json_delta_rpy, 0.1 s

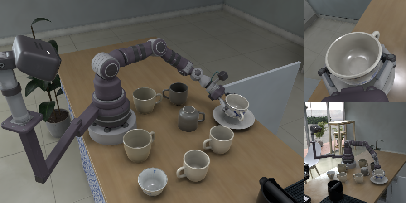R 403 191 58, 86 -16 -48, -18 -98 1, 80. Camera 395 -651 654, -29 76 -58, 94 35 -1

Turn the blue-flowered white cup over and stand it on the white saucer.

{"arm": {"position": {"x": 0.3, "y": -0.2, "z": -0.2}, "grip": 0.81}}
